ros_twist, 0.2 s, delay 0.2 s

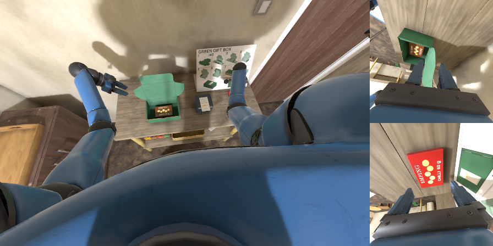R 540 -580 878, -8 -40 -91, 98 -18 -1, 94. L 644 204 1019, -2 -56 -83, 100 -1 -2, 40. Base. Head -16 67. Camera 87 -17 1635, 37 -11 -92, -28 -96 0

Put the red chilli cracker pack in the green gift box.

right_twist: {linear: {x: 0.000, y: 0.000, z: 0.000}, angular: {x: 0.00, y: 0.00, z: 0.00}}
right_gripper: {position: 0.094}
left_twist: {linear: {x: 0.000, y: 0.000, z: 0.000}, angular: {x: 0.00, y: 0.00, z: 0.00}}
left_gripper: {position: 0.040}
cmd_vel: {linear: {x: 0.000, y: 0.000}, angular: {z: 0.00}}
head: {pan: 0.00, tilt: 0.00}
